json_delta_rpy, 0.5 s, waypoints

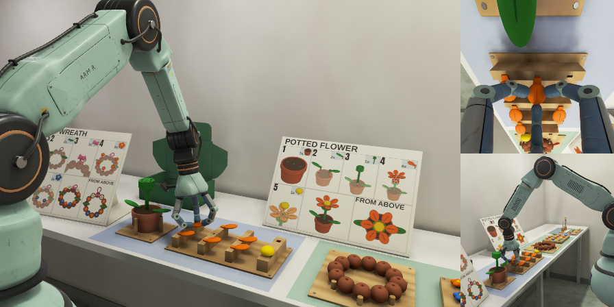R 516 -11 43, -2 -21 -98, 87 -49 9, 28, tips 0 -22 133, 18 10 133, -21 11 133. Base. Camera -310 -501 457, 88 42 -21, 44 -90 3

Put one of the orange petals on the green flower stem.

{"arm": {"position": {"x": -0.6, "y": 0.8, "z": 3.0}, "rotation": {"roll": 0.5, "pitch": 0.1, "yaw": 0.0}, "grip": 0.09, "thumb": {"thumb_x": 0.0, "thumb_y": 4.0, "thumb_z": -2.9}, "index": {"index_x": -7.0, "index_y": -2.8, "index_z": -4.1}, "middle": {"middle_x": 8.0, "middle_y": -3.1, "middle_z": -3.9}}, "base": {"forward": -0.1, "left": 0.0, "turn_left": 0.0}}
